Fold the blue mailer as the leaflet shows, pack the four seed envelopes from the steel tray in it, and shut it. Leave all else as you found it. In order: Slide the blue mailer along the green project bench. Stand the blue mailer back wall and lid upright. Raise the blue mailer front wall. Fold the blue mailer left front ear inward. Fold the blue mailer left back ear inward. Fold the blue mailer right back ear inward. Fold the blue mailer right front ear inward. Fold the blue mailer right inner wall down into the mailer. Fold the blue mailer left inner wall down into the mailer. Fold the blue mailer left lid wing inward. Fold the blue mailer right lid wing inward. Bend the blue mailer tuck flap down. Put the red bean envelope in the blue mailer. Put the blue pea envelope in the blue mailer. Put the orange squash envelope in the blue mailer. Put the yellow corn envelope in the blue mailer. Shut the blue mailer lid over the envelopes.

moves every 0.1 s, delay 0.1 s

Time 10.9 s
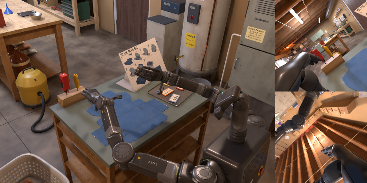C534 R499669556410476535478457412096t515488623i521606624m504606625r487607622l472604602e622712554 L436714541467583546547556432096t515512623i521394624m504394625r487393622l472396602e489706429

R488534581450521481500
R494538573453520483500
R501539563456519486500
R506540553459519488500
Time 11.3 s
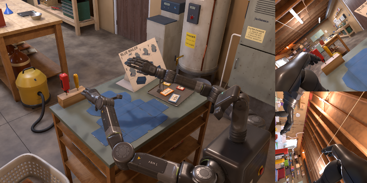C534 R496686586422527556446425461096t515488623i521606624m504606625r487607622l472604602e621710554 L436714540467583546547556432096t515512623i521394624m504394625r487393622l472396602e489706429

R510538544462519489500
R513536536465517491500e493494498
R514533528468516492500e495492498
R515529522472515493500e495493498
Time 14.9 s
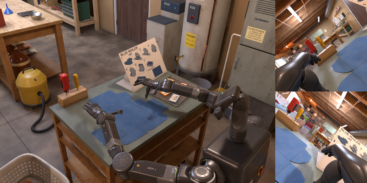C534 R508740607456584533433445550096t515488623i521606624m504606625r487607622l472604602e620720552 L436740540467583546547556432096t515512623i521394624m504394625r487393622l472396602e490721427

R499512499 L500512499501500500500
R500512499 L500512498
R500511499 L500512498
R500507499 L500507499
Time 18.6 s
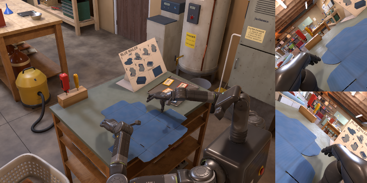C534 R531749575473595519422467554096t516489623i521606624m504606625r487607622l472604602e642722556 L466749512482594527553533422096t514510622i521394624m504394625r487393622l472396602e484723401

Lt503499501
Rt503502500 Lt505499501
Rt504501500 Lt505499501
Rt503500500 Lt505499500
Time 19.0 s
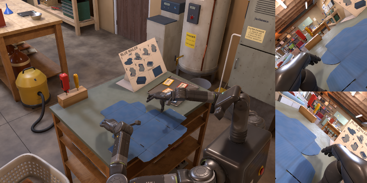C534 R531749575473594519422467554096t515491623i521606624m504606625r487607622l472604602e642722556 L466749512481594528552533422096t514509623i521394624m504394625r487393622l472396602e484723401

hold
Lt503499500
Lt504499500
Lt502499500
Lt504499500
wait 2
Lt503499501
Lt502499501
Lt503499500
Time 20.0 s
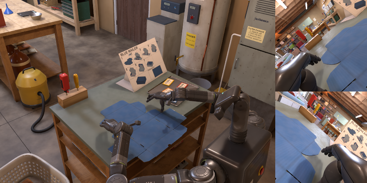C534 R530749575473594519423467554096t515491622i521606624m504606625r487607622l472604602e642722556 L466749512481594528552533422096t514509622i521394624m504394625r487393622l472396602e484723400

Lt502499500
Lt504499500
Lt505499501
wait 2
Lt502499500
Lt504499500
hold
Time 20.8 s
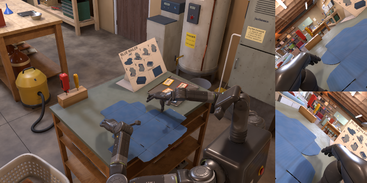C534 R530749575473594519423467554096t515491622i521606624m504606625r487607622l472604602e642722556 L466749512481594528552533422096t514509622i521394624m504394625r487393622l472396602e484723401

Lt504499500
hold
Lt503499500
Lt505499500
Lt503499500
Lt505499501
Lt504499501
hold
R500499500500501500500 Lt505499500
Lt504499500
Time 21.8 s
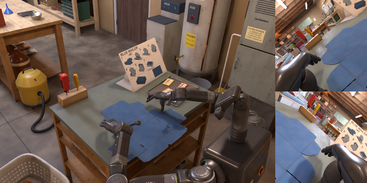C534 R530749575473594519423467554096t515491622i521606624m504606625r487607622l472604602e642722556 L466749512481594528552533422096t514509623i521394624m504394625r487393622l472396602e484723401

Lt502499500
Lt504499500
Lt500499500
hold
R501496502 L498496499501499500500
R501492507501501501500 L492490499501498501500t505499501
R502483510 L487481498501499501500
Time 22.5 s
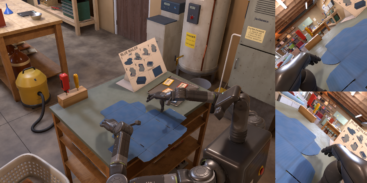C534 R530748576473594519423467554096t517491622i521606624m504606625r487607622l472604602e641721556 L465749512481594528553534422096t514509622i521394624m504394625r487393622l472396602e484722401

R503474507t499498501 L488472496500501501500t500502501
R504472496500498500500t497497501 L489473492498505500500t496503500
R506479478499493498500 L491481487496510499500t499504500
R509490463498489496500e508490502 L490492483494515499500t500502500
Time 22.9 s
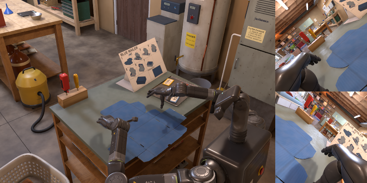C534 R531740577472594519422466553096t516488623i521606624m504606625r487607622l472604602e642718556 L461740510482594527550533420096t514511623i521394624m504394625r487393622l472396602e483717399

R511497452498487495500 L490498480493518499500t501501500e498488486
R512502447498485494500 L489501479492520498500
R512503445498484494500 L489501479492520498500
R512504445497484493500 L490503479492520498500
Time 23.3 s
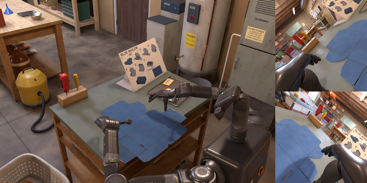C534 R536739559476596513412473539096t515488623i521606624m504606625r487607622l472604602e646716557 L457740503490597522530524408096t515512623i521394624m504394625r487393622l472396602e483714394

R511504445497484493500 L491503480492520499500
R511503445497484493500 L491502480492521499500
R511503445497484494500 L491502481492521498500
R512503446497485494500e492496501 L491502480492520498500
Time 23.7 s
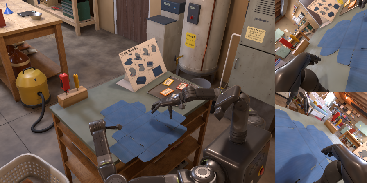C534 R540741538483598506404482520096t515488623i521606624m504606625r487607622l472604602e645715557 L453741495496599513504513401096t515512623i521394624m504394625r487393622l472396602e483713395

R512504445497485494500 L491503480492520499500
R510503456498488495500 L493502484494516499500
R506501476499493497500 L497500491496509499500
hold
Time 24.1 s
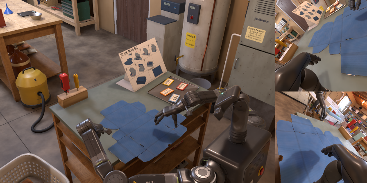C534 R545743519489599500401489503096t515488623i521606624m504606625r487607622l472604602e641714557 L450743488501600505481505402096t515512623i521394624m504394625r487393622l472396602e483713399

R501499500
hold
L501499500t501494501i501491496m500490498r500506500l500505503
Lt503484502i502492497m500482495r500514502l499512506
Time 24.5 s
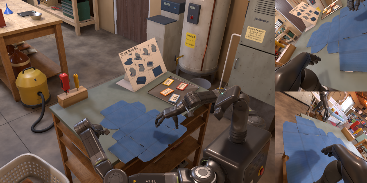C534 R545743519490599500401490503096t515488623i521606624m504606625r487607622l472604602e641714557 L450742487501600503480504402096t515512623i521394624m504393625r487393622l472396602e483712400

Lt504471503i503493497m500482494r499518503l496516507
Lt504462501i502493497m501483493r496518501l496516506
Lt504460495i501493496m500483491r497518500l498516504
Lt505459487i501493496m500485491r499517499l499516503
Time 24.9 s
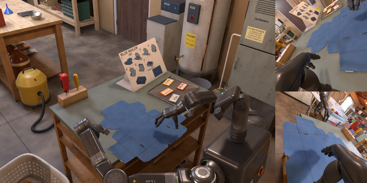C534 R545743519490599500401490503096t515488623i521606624m504606625r487607622l472604602e641714557 L450742487501600503480504402085t520477626i524384620m504370618r485415624l468414610e483712400

Lt505462481i501493496m500489493r502517497l501516502
Lt505466475i501493496m500492495r502516496l503515500
Lt504472474i501493496m500494496r502516495l505514499
Lt503482480i500494495m500495496r502515494l506514498
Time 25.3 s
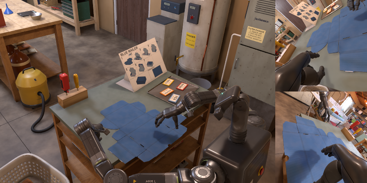C534 R545743519490599500401490503096t515488623i521606624m504606625r487607622l472604602e641714557 L450743487501600503480504402048t526430603i525377616m504355609r486436620l470435613e483712400

Li500494495m500495496r502515493l505514497
Li500494495m500496497r502514492l505514496
Lt497499498i501494495m500496497r502513491l505511496
Li501494495r502512490l504508496
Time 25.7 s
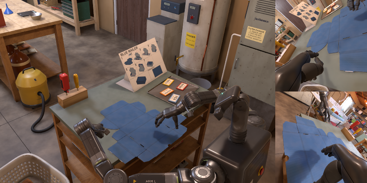C534 R545743519490599500401490503096t515488623i521606624m504606625r487607622l472604602e641714557 L450743487501600503480504402040t528417588i525374613m504349604r489456611l477452609e483712400

Rt505502501i500502499 Li501494495m500498498r502511489l503505497
Rt533523502i501513494m500508499r500503499 Lt499500499i501494495r501510489l502503497
Rt556554489i503523488m500520496r499512496l498504497 Lt499500500i501494495r501509488l502502497
Rt552580469i505534476m500538484r497524488l494507495 Li501494495r501507489l502502497
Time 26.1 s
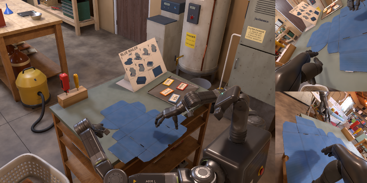C534 R545743519490599500401490503096t536500625i522612622m504611625r487609621l472605602e641714557 L450743487501600503480504402043t525416587i525370611m504346602r491469598l479461604e483712400

Rt516588454i504524480m500536480r496527484l491513489 Lt500500499i500494495r501504491l503502497
Rt487565461i503515486m501520487r497519487l491515486 Lt500500499i500494494r501502493l503502496
Rm501510490r498510492l494511489 Li500495494r500501494l503502496
Rt486512494r499509491 Li501495494r500500494l503502496
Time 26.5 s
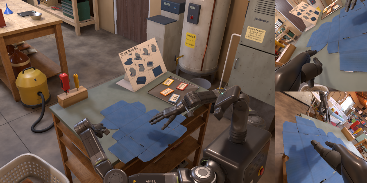C534 R545743519490599500401490503034t567596578i526639602m504649607r484638605l463616593e641714557 L450743487501600503480504402046t525417586i526364606m504346602r492474587l480465599e483712400

Rt493504499i500503496m500503496l498504495 Lt500501500r500499495l504502496
R499508499500499504500t495502500i500503496l498505494 L500500501500501501500t500502502i501495494r500499495l504500497
R495524498500498511500 L499503502500502501500t500502503i500495494r500499495l504498498
R492539498500497517500t499501499 L498506503t500503504i500495494r500499495l504497498
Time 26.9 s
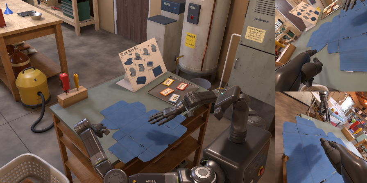C534 R544744518487599500401487502029t556603575i526640601m505653602r483645597l461620589e643718557 L450743487501600504480504402049t525418587i526362603m504346602r492473580l481470593e483712400

R490544498500496520500 L498506504499503500500t499504505i500495494r500498496l504497498
R491543497500496520500 L497506504499503500500t498504506i501495494r499498496l504498498
R492539497500497517500 L497505504499503500500t499504505i501495494r499498496l504498498
R495533498501498513500 L497506503499503501500t499503505i501495494r499498496l504498497
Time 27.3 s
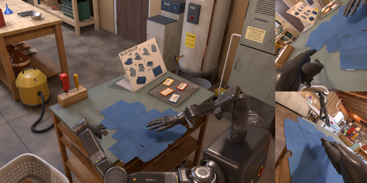C534 R539760518463593498407463497028t556604575i526640601m505653602r483645597l460621588e652733552 L448746489501600502476503403055t524422593i526358600m504346602r491471574l482471589e483713404

R497525499501499508500 L497506503500503501500t503501501r500498496
R498517500503499506500 L497506503500503501500t504494492r500498496l502500496
R498511502507500507500 L497506503499503500500i500500499r500498497l502501495
R497507504511500510500i501502497 L498506504499503500500i500501500r500499498l501501495
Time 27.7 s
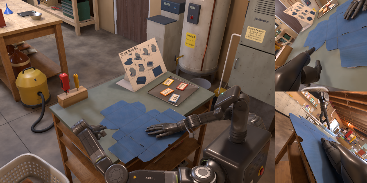C534 R537769517453588499412453495028t555604575i526641600m505653602r483645597l460621588e655741549 L447748490500600502472502404054t527420592i527354594m504346602r491468569l483470585e483714408

R496505505513500512500i501502497 L497506504499503500500i500502502l501501495
R495504506514500513500 L497506503499503501500l501500495
R494504507515500514500i501502496 L497506503499503501500l501500495
R495503506513501511500 L502506509500503501500l501500496
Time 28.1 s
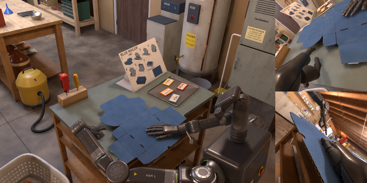C534 R535770520439578513421440486029t555604574i526642599m505653602r483645597l460621588e658750543 L445751492500600500468500405049t529416588i527356596m504346602r491467567l483471579e484714413

Ri501503496 L511506520500504500500t499500500l502499496
Ri501502496 L519507529500504500500t497500499l502499496
Ri501502495l500502497 L523507533500504500500l502499496e508499525
R500500501500500500500i501502495 L524506533500504500500l502499496e509499524
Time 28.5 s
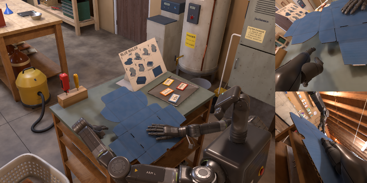C534 R534771521433571520426436481029t555604574i527643598m505653602r483645597l460621587e659754540 L449754500500600500464500407050t527416587i527356597m504346602r491467566l484470576e486714421

Ri501502495 L524504531500504500500l502499496
Ri500500501l499502497 L524504529500504500500l502499496
Ri500500502l499502496 L524502528500503500500t502501499l501499495
R501500499497500497500i499498504l499502496 L521499522502503500500t502501500
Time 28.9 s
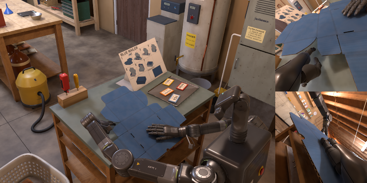C534 R534771521432571520426435481030t556604574i527645594m505653602r483645597l461621587e659754540 L458756512501600500459500409049t526416586i527356597m504346602r491467566l482470573e490714430

R503500497492500492500l499502496e494482514 L514494512505502498500l501499495
R505500495488500488500l500501496 L506490503508502497500t501500501l501499496
R506501494486500486500r500499501 L503487500509501496500t500500501i499500500l500499496
R507504494486500485500m500499502 L504486499509502495500t500500501l500498496
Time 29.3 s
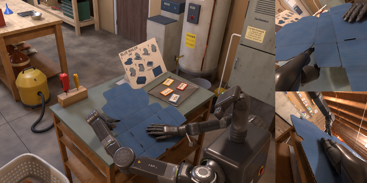C534 R535770520439578512421441487031t555604574i527644596m504655600r482647595l459624583e657747545 L463755517503600506456507410050t528417587i527357597m504346602r491467567l481469567e490716429

R507507494485500484500r500496504l501497502 L507484499509502495500i499499499l500498496
R506508495488501486500r500496505l501498503 L509479500507505496500i500499498l501498497
R504509497492501489500i501499500m501496505r500495506 L510470502504508498500i501498497
Rm501495506r500494508l500496506 L514465500500511500500i502498497
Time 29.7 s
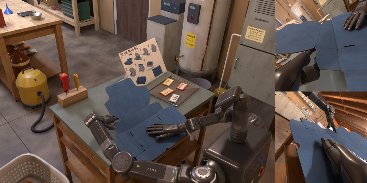C534 R537770517450586500414450494033t555604574i526645595m504658596r482650590l460627578e656741548 L465749517509598516453518413049t528417587i525358598m504346602r491467567l480466563e489716428

R502510499i501498502m501494507r500493509l500495507 L521465494498512502500i504496496e498480503
Rm501493508r500492510l500495507 L527470485497512503500i505498498
Ri500499501m501492509r500492509l500495506 L530474478496511503500
Ri499498502r500492509l501496505 L525483479497509502500i502502502
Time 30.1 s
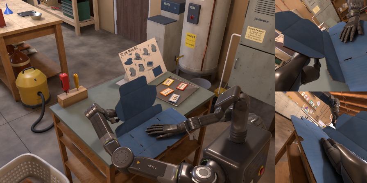C534 R537771517451587499413451495031t556604574i528645595m504656599r482647594l459624582e655741549 L473737514509599512441515421051t528417587i529355595m504346602r491467567l481466563e487711425

Ri499498503m501493508r501492509l501496505 L514490488i499504504
Ri499499502m502493508r501492509 Li496504504
Ri499499502m502493508r501492509l501497504 L501499500t500499499i494504503
Ri499498503l501498502 Lt500498498i495501501
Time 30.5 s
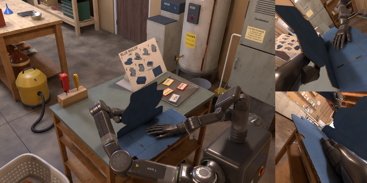C534 R537770517452588498412452495030t556604574i527644596m504654602r482645597l460622585e655740549 L478734510508599510436513424049t527417589i527359599m504346602r491467567l481466563e487710423

Rl501498503 Lt500498497i500498498
Ri500499502 L503498497499500501500t501497495i502497497
Ri500497502 L513497488498500502500i503498498
Ri500498501 L524497478496500504500t501498496
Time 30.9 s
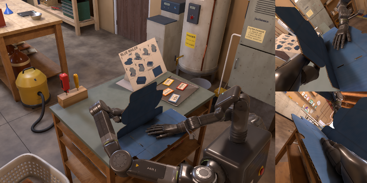C534 R537770517452588498413452495029t556604574i527644597m504653603r482644598l460622586e655740549 L478734510508599509436512424048t527416587i525358597m504346602r491467567l481466563e486711421

Rr501494506 L531500471494499506500t501500498
Rl501499501 L531506471492498507500t501502501e493499471
Ri500500499m502495505l501500500 L524515476491497507500t501504504
Ri500500499m501496504r501495505 L517523483490496507500t501505506
